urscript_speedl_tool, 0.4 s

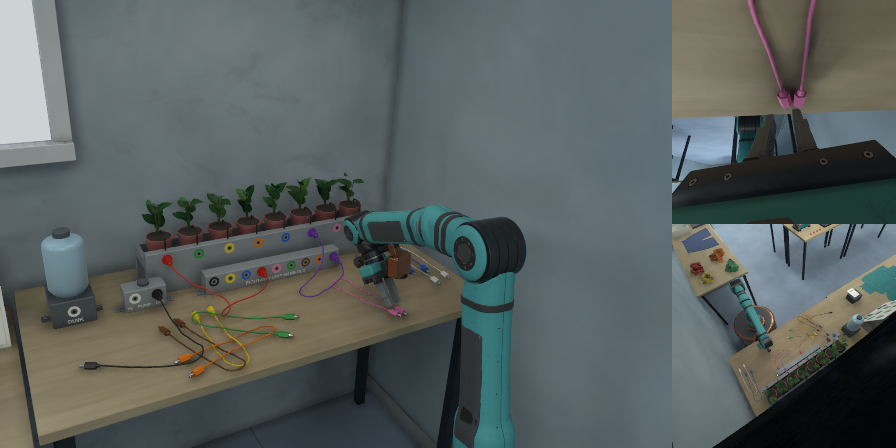R 206 863 1456, 43 82 -37, 65 0 76, 24. Camera 910, 2 40 92, 100 -5 0

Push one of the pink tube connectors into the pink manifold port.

speedl(in_tool([0.015, 0.003, 0.017, 0.00, 0.00, -0.01]), a=5)
rq_move(199)
